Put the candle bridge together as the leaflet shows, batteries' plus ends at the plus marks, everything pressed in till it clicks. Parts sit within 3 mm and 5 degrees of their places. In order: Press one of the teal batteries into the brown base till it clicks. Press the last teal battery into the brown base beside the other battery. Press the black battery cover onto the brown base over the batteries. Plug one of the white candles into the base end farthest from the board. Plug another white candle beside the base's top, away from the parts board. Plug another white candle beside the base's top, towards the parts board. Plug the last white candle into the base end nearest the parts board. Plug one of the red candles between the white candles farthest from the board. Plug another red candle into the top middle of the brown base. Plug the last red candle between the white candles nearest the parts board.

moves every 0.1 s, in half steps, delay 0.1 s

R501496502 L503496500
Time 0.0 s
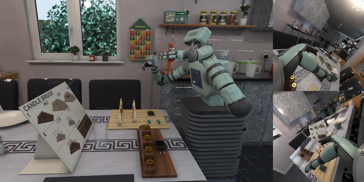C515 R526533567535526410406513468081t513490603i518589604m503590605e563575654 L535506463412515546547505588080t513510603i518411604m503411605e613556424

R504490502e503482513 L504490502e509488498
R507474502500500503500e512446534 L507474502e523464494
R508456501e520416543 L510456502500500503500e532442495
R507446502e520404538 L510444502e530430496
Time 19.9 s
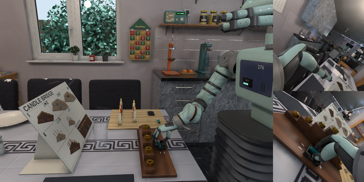C515 R528603424472596499404472494014t512526604i520552605m506552605e597580492 L541485334413515546548504588080t513510603i518411604m503411605e630527294

R505482503t500503500i500497500m500498500
R504480502500500497500t501505500i500495500m500496500
R501480502499502496500
R498484501498502494500t500505500i500494500m500495500
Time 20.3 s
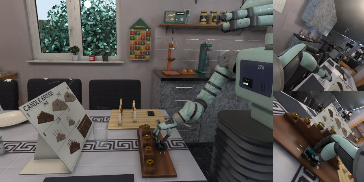C515 R528600424474596500404474494011t513527604i520550605m506551605e597580491 L541485334413515546548504588080t513510603i518411604m503411605e630527294

R496490501499502493500t500504500i500495500m500495500
Rt500504500i500494500m500495500
R500498503499500498500t500504500i500495500m500495500
R500504503t500504500m500496500e492496506
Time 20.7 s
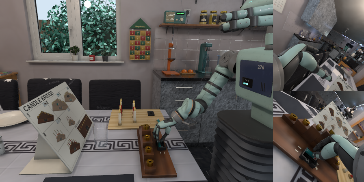C515 R527599424477597499403477495000t513532604i520544606m506545605e596580489 L541485334413515546548504588080t513510603i518411604m503411605e630527294

R500512503t500504500
R501516502t500505499i499496499m499497499
R501518502t502517493i498491496m499491495
R501522502t501511495i498493497m499494497
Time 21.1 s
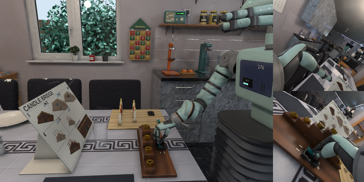C515 R527601424477597499403477495000t512534605i520541605m505543605e596580490 L541485334413515546548505588080t513510603i518411604m503411605e630527294

R500524500t501507497i499496498m499496498
R498528501t501506498i499497499
R500534503
R500536503
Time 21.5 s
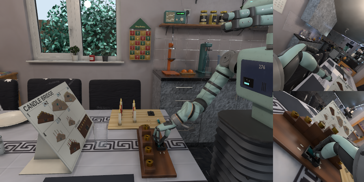C515 R527602424476597498403476495000t512535604i520539605m505543604e596579490 L542485334413515546548505588080t513510603i518411604m503411605e630527294

hold
hold
R498518501
R500500503i499498499
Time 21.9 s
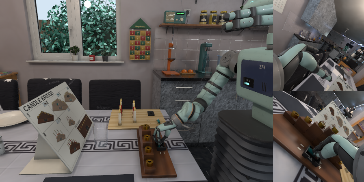C515 R527602424476597498403476495000t512535604i520539605m505543604e596579490 L542485334413514546548505588080t513510603i518411604m503411605e630527294

R502474506t501501499i500502500m500501500e497498500
R506446513501500502500t501493500i501510501m500509501e488492507
R514424530501500507500t501487501i501516501m500515501e494492521
R519420552499500514500t501487501i501515501e507498538
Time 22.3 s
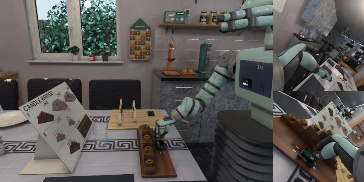C515 R527595426476597499403476495001t512532604i520544605m505547605e595579491 L540486334413515546548504588080t513510603i518411604m503411605e630527294

R519430575499500521500i499510500e519500565
R517444591499502527500e525496588
R515458601499502524500e531488601
R516472605501500517500i500501500e537480606
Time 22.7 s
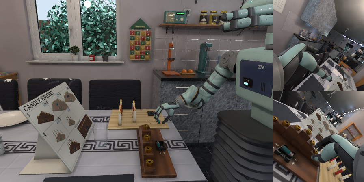C515 R531581443461592498408461496023t513522605i520557605m505557606e599579504 L541485334413515547548504588080t513510603i518411604m503411605e630527294

R514482610501500504500e539470605
R513490608501500492500e536462595
R509500603501500479500e527456584
R506510596502500470500e517452571
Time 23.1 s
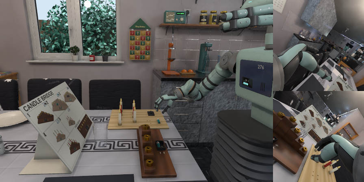C515 R533578466461592498408461495024t513521605i520557605m505557606e607572527 L541485334413515547548504588080t513510603i518411604m503411605e630527294

R504520587502502465500
R505528579504502463500
R505544573502500465500
R504556566502500470500
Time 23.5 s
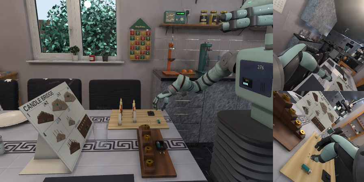C515 R535584485486599499401486495024t513521605i520557605m505557606e610562541 L541485334413515547548504588080t513510603i518411604m503411605e630527294

R503558549501500479500
R503550529501500489500
R503532513
R503516503
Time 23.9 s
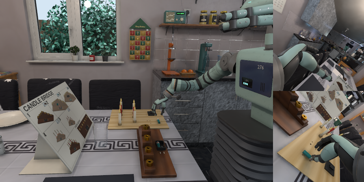C515 R536596494500600500400500495024t513521605i520557605m505557606e614559545 L541485335413515546548504588080t513510603i518411604m503411605e630527294

R502508499
R502504499
hold
hold
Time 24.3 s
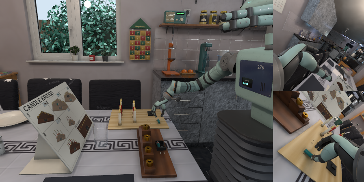C515 R536598494500600500400500495024t513521605i520557605m505557606e615560545 L541485335413515546548504588080t513510603i518411604m503411605e630527294

R503498500
hold
R501498502
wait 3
R503508500
R502520499
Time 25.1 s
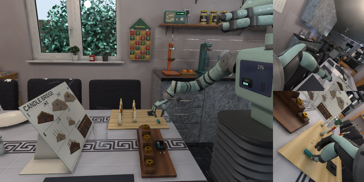C515 R536598494500600500400500495024t513521605i520557605m505557606e615560545 L541485335413515546548504588080t513510603i518411604m503411605e630527294

R500526500
R501526502
R503524500
R503518500
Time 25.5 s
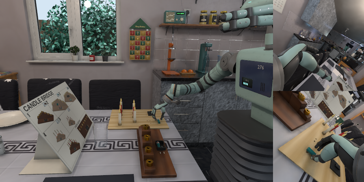C515 R536604494500600500400500495024t513521605i520557605m505557606e616562543 L541485335413515546548504588080t513510603i518411604m503411605e630527294

R501508502
hold
hold
Rt499504500i500497500m500497500
Rt500506500i500495500m500494500
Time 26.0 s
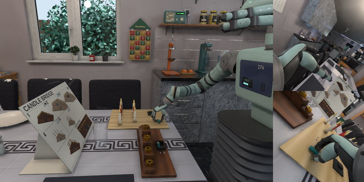C515 R536606494500600500400500495024t513521605i520557605m505557606e617563543 L541485334413515546548504588080t513510603i518411604m503411605e630527294

R500498500500500500500i500495500
Rt500507500i500494500m500495500
Rt500509498i499496499m500496498
Rt501516495i499492498m500492497
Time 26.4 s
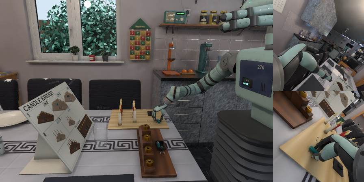C515 R536606494500600500400500495013t513526605i520551606m505551606e616563543 L541485334413515546548504588080t513510603i518411604m503411605e630527294

Ri499494498
R503492500t501512496
R503486500t501511496m499494497
R501478502t501509497i499496498m499495498
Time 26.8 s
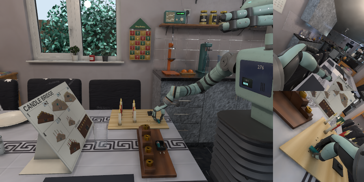C515 R536606494500600500400500495009t513528605i520550605m506550605e616563543 L541485335413515546548504588080t513510603i518411604m503411605e630527294

R501476502t501508497m500496498
R503482500
R503490500t501512496i499494498m500494497
R501494502t501516495i499492498m499492497
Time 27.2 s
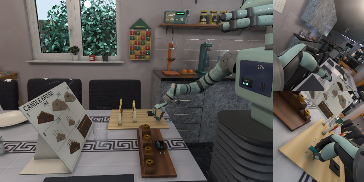C515 R536602494500600500400500495010t513528604i520550605m506550605e616562544 L541485335413515546548504588080t513510603i518411604m503411605e630527294

Rt502519493i499491497m499491496
hold
Rt501517494
Rt501515495i498493498m499492497
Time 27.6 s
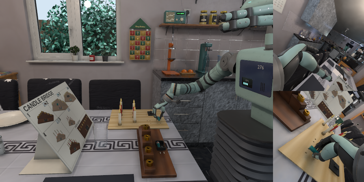C515 R536602494500600500400500495009t513529604i520550605m505550605e616561544 L541485335413515546548504588080t513510603i518411604m503411605e630527294

Rt501514495m499493497
R502498499t501513495i499494498m500494497
Rt501512496i500494498
Rt501511497i500495498m500495498
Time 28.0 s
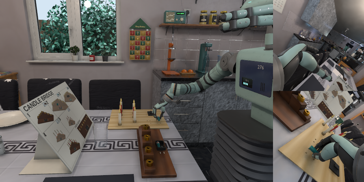C515 R536602494500600500400500495009t513528604i520550605m505550605e616562544 L541485335413515546548504588080t513510603i518411604m503411605e630527294

hold
hold
R502482496500500503500
R501464489499500506500t501510497
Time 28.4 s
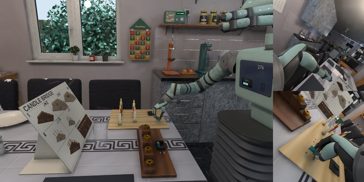C515 R536601494500600500400500495010t513528605i520550605m505550605e616562544 L541485335413515546548504588080t513510603i518411604m503411605e630527294

R501444473500500513500i499496499m500495498
R502430455499500521500t500509497
R502434439499500527500
R503446428498498532500
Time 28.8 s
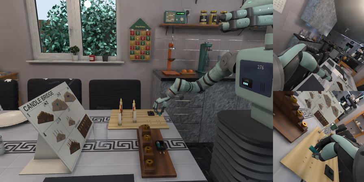C515 R535589486488599500401488495010t513528605i520550605m506550605e614562542 L541485335413515546548504588080t513510603i518411604m503411605e630527294

R503458421498498535500t500508498m499496498
R502468416498500535500t501509498e489544442
R500478408498500532500t501510497m500495498e484542433
R501486399500498528500e478542422
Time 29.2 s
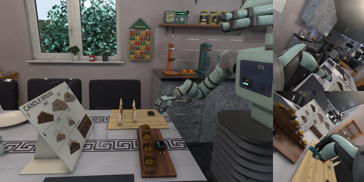C515 R534581468463593499407463495010t513528605i520550605m505550605e611572531 L541485334413515546547504588080t513510603i518411604m503411605e630527294

R500494395501498520500t501509497m500496498e474538413
R497504394499500511500e470530409
R495516399500500503500t500508498i499497499e473520409
R496530403499498496500t500509498i499496499e476514414
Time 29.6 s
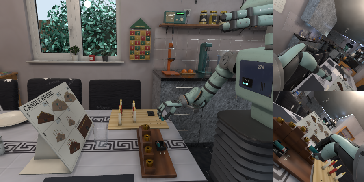C515 R533581444452587499413452494010t513528604i520550605m505550605e606580512 L541485334413515546547504588080t513510603i518411604m503411605e630527294

R498546414499498493500t501511497i499495498m500495498e483508429
R496560428e487504446
R498560453t501510497e493502469
R500552477t501509497i500496499e497500487
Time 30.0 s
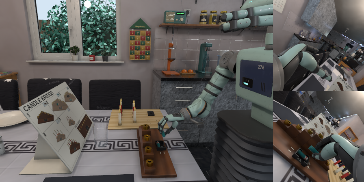C515 R532592426454589499411454494010t513528605i520550605m506550605e602582496 L541485334413515546547504588080t513510603i518411604m503411605e630527294

R501534494t501508497i500497499m499496498
R503516500
R503508503t500509498i499496499
Rt501513496i499494498m500494498
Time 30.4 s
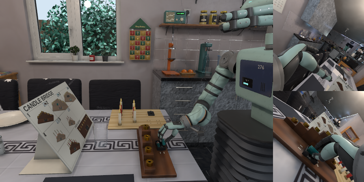C515 R532599424454589499411454494010t513528604i520550605m505550605e602582495 L541485334413515546548504588080t513510603i518411604m503411605e630527294

R500500503t501517494i498492497m500493497
Rt501515495i499493498
R501498502t501514495i499494498m499493497
Rt501512496
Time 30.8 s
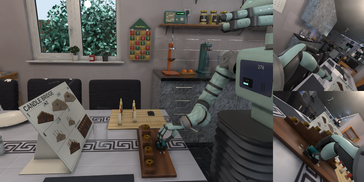C515 R532600424455589499411455494009t513528604i520550605m506550605e602582495 L541485334413515546548504588080t513510603i518411604m503411605e630527294

Rt501511496i499495498m499494498
Rt501511497m500495498
Rt501511497
hold
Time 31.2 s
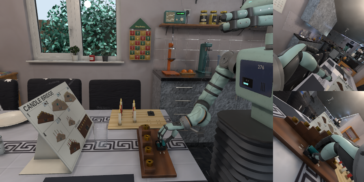C515 R532600424455589499411455494010t513528604i520550605m505550605e602582495 L541485334413515546548504588080t513510603i518411604m503411605e630527294

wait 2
R503498503t501510497i499496499
hold
Rt501509497m499496498
hold
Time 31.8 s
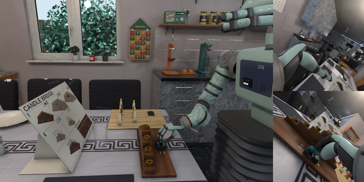C515 R532600424455589499411455494010t513528605i520550605m506550605e602582495 L541485334413515546548504588080t513510603i518411604m503411605e630527294

R501496502
Rt501510497
R500500503t501512496i499494498m500495498
R500508503t501513496m500494498
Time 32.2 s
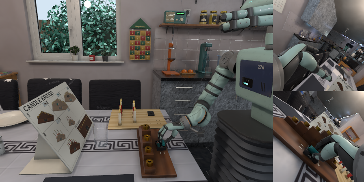C515 R532600424455589499411455494010t513528604i520550605m505550605e602582495 L541485334413515546548504588080t513510603i518411604m503411605e630527294

R500512503500502500500
R500514503
R501512502t501512496
hold
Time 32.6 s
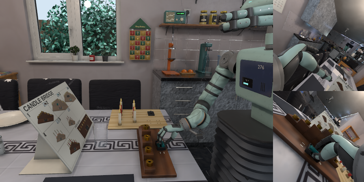C515 R531603425455589499411455494009t513528604i520550605m505550605e603583495 L541485334413515546548504588080t513510603i518411604m503411605e630527294

Rt500511497i499495499m500495498
Rt500510497
hold
Rt500509497i500496498
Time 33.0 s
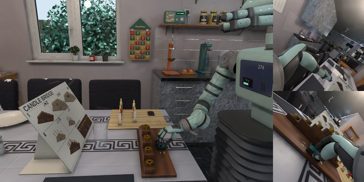C515 R532603424454589499411454494009t513528604i520550605m505550605e603583495 L541485334413515546548504588080t513510603i518411604m503411605e630527294

Rt500508498m500496499
Rt500504499i500498499m500498499
Rt500501500i500500501m500499500
Rt500499500i499501501m500501500
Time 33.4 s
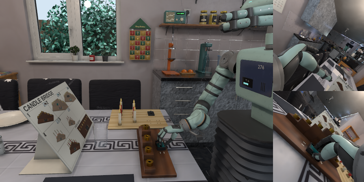C515 R532604424455589499411455494010t513528605i520551605m506550606e603583495 L541485334413515546548504588080t513510603i518411604m503411605e630527294

Rt500498500i499502500m500502500
R501498502t500498500i500503500m500502500
Rt500497500i500503500m500503500
Rt500494500i500506500m500506500
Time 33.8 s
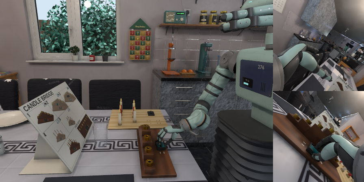C515 R532603424455589499411455494013t513527604i520552605m506552606e603583495 L541485334413515546548504588080t513510603i518411604m503411605e630527294

Rt500493500
Rt500493500m500503500
Rt500493501i501500500
Rt500493501
Rt500493501
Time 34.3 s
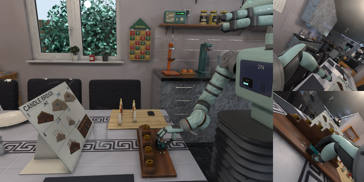C515 R532603424455589499411455494021t513524604i520557605m506557606e603583495 L541485334413515546548504588080t513510603i518411604m503411605e630527294

Rt500493501m500499500
Rt500493501
R504494502t500493501
R510486502t499492501
R510480502499500498500t500502501i500495500m500494500
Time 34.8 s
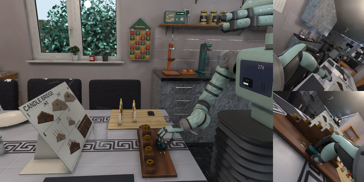C515 R532603424455589499411455494024t513520604i520557605m506557606e603583495 L541485334413515546548504588080t513510603i518411604m503411605e630527294

R507480502499500493500
R501482502500500484500t500507500i500494500m500494500e491498489
R493486501500500477500t500507500i499494500m500494500e486496480
R490488500500502474500t500507500i500494500m500494500e487496474
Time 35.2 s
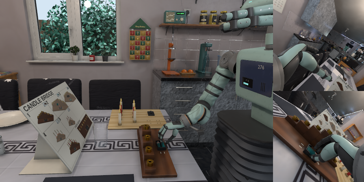C515 R533599425462593499408462494015t513523605i520551606m506550606e603583494 L541485334413515546548504588080t513510603i518411604m503411605e630527294

R491490502500502474500t500506500i500494500m500494500
R496492501501500482500t500507499i500494499m500494499
R498494501t500507499i500495499
R500500503i500497500
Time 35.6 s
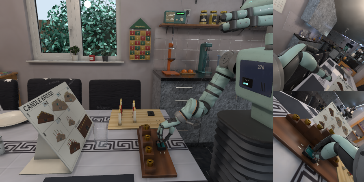C515 R531598424478597499403478495000t513531605i520544605m506543605e601582488 L541485334413515546548504588080t513510603i518411604m503411605e630527294

R501510502t500504500
R501516502t500504499i499498499m499497499
R500516503t501516493i497491496m499492496
R500518503t502519492i497491496m499490495
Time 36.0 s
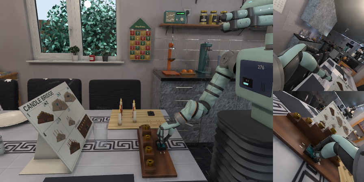C515 R531601424477597499403477495000t513534605i520542605m505542605e601582489 L541485334413515546548504588080t513510603i518411604m503411605e630527294

R497524503t501513495i498495498m499493497
R495528504t501507498i499498500m500496499
R497532505i500499500
R495534504
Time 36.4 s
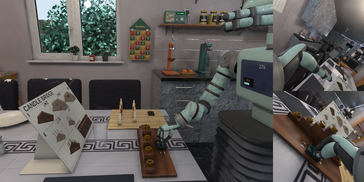C515 R532602424476597499403476495000t512535604i519541605m505540604e601582489 L542485334413514546548505588080t513510603i518411604m503411605e630527294

hold
R494534502
hold
hold
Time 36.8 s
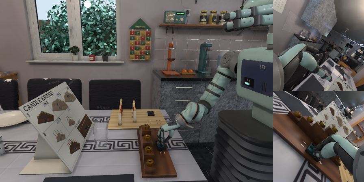C515 R532602424476597500403476495000t513534604i520541605m505540603e601582489 L542485334413514546548505588080t513510603i518411604m503411605e630527294

R495516504
R495498504t501507498
R498472507t500502498i500503500m500503501e496498501
R501446514t500495500i501510501m501512502e488492507
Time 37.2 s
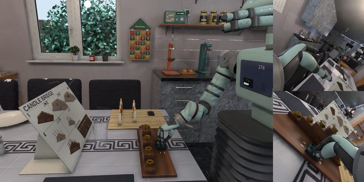C515 R531601425478597500403478495000t513534605i520541605m505539604e601583488 L541486334413515546548504588080t513510603i518411604m503411605e630527294

R508426535498500504500t500488500i501514500m501516500e492494519
R510420556498500510500i500514500m500514500e501498533
R505430579500502516500t500492500i499508500m500508500e508498555
R500442592501502520500e515494578
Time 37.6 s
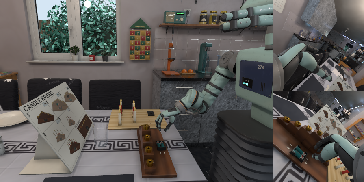C515 R532586433473596498404473495018t513524604i520555605m506555605e600582493 L541485334413515547548504588080t513510603i518411604m503411605e630527294

R501456602499500521500i500501500e521486599
R500466608499500521500e528480611
R498474609499500518500e534470612
R497480611500500516500e538460611
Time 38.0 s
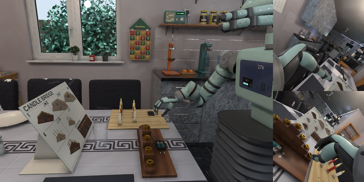C515 R531577456458591498409458495022t513522604i520556605m506556605e605579513 L541485334413515547548504588080t513510603i518411604m503411605e630527294

R497484611e540450604
R495490612500502500500e538440595
R493496612500502490500e533428589
R493500612501500482500
